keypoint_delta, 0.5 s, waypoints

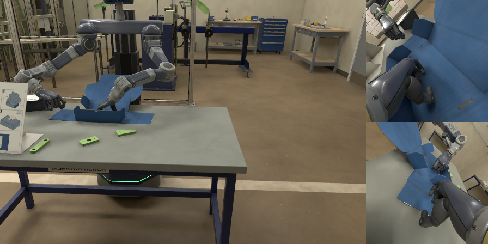R -690 574 1457, 17 99 -2, 98 -17 -8, 29, tips 16 16 107, 16 77 107, 6 44 74, -10 40 66, -22 39 60. L -402 604 1436, 2 100 5, 98 -1 -20, 23, tips 18 -20 106, 17 -73 106, 6 -44 73, -10 -41 65, -22 -40 58. Base. Camera 601, 1 40 92, 100 -2 0

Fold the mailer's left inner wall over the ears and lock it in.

R500516500500499502500499503t500500500i500499500m500500500r500500500l500500500 L501515501501501502492499504t499501501i499498501m500500500r500500500l501500499
